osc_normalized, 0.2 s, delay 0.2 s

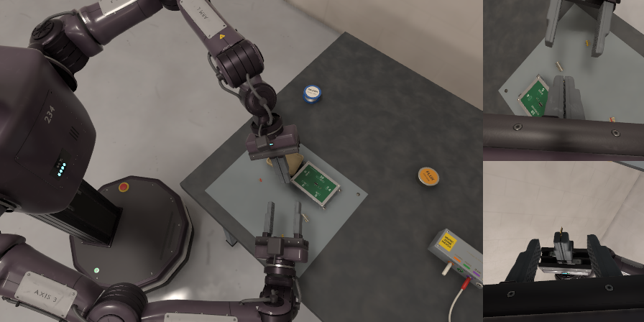R 633 -24 120, -3 100 8, -91 0 -42, 55. L 626 40 147, 38 -48 -79, -92 -12 -38, 0. Camera 594 -269 859, -10 43 -90, 99 15 -3

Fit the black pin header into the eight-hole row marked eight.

[0.003, -0.187, 0.004, -0.044, 0.002, -0.029, -0.82, 0.101, 0.067, -0.113, -0.061, 0.154, 0.340, 1.00]
